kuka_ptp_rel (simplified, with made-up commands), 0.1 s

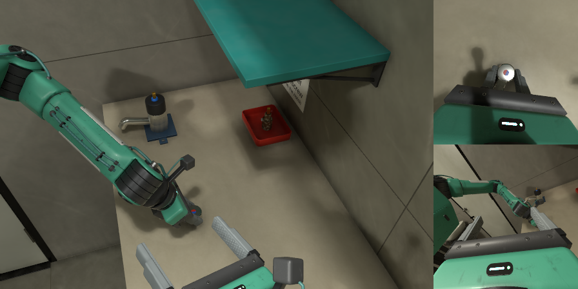R joints 13 33 -19 124 -71 63 -35, 427 -66 331, -5 100 -7, 94 2 -33, 110. L joints 53 41 -93 107 23 -64 -103, 549 154 18, 50 -6 -87, -13 -99 0, 39. Torso joints 797. Base. Camera 330 -306 773, 37 59 -72, 84 -55 -1

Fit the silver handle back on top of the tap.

L: PTP_REL {A1 0.21, A2 0.13, A3 0.08, A4 0.35, A5 0.24, A6 -0.26, A7 -0.07}
L: GRIP(0.3)
